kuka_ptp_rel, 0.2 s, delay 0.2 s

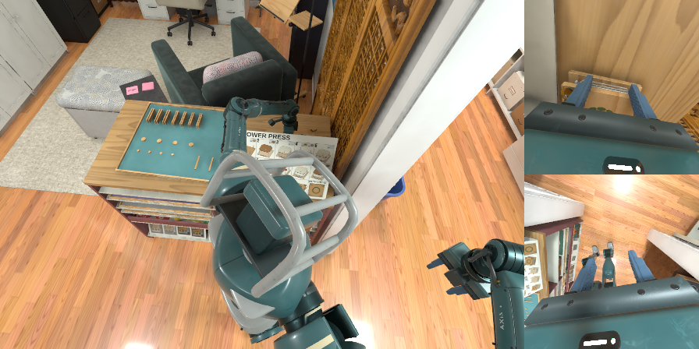R joints 133 51 -112 103 -62 96 49, 420 -245 1243, 0 0 -100, -1 -100 0, 58. L joints 84 70 -113 66 101 -63 -34, 440 557 911, 0 -1 -100, 48 88 -1, 65. Torso joints 497. Base. Camera -60 -148 1952, 24 46 -85, 90 -44 1

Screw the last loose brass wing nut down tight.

R: PTP_REL {A1 -0.15, A2 -0.06, A3 -0.05, A4 -0.25, A5 -0.05, A6 -0.03, A7 -0.20}
L: PTP_REL {A1 -0.05, A2 -0.21, A3 -0.01, A4 -0.21, A5 0.05, A6 -0.05, A7 0.00}
L: GRIP(65.2)
SET_base({forward 3.4, left -2.3, turn_left 0.14})
